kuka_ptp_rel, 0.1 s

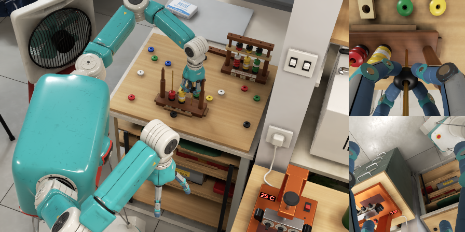R joints 147 78 -95 93 135 -115 -40, 349 -296 1197, 0 0 -100, 0 100 0, 126, tips 0 -73 123, 72 0 123, 0 72 123, -72 0 123. L joints 96 88 -89 112 -76 81 69, 428 375 880, 0 0 -100, 89 46 0, 22, tips 0 16 123, 17 0 124, 0 -19 123, -18 0 123. Torso joints 314. Base. Camera 402 -1031 2349, -2 65 -76, 100 6 3

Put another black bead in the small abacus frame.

L: PTP_REL {A1 -0.06, A2 -0.03, A3 -0.03, A4 0.00, A5 -0.04, A6 -0.07, A7 0.01}
L: GRIP(7.1)
